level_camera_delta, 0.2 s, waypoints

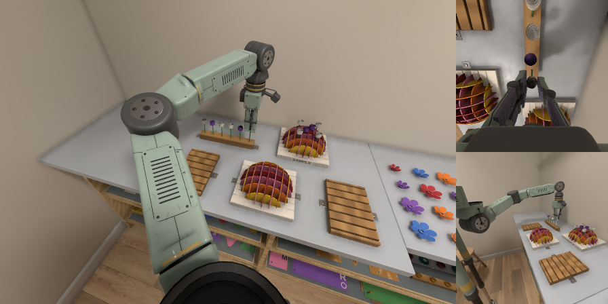R 89 407 566, 0 100 0, 30 0 95, 20. Base. Camera 515, 0 70 72, 100 0 0

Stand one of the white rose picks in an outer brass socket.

R502465497500500500496 B500500500
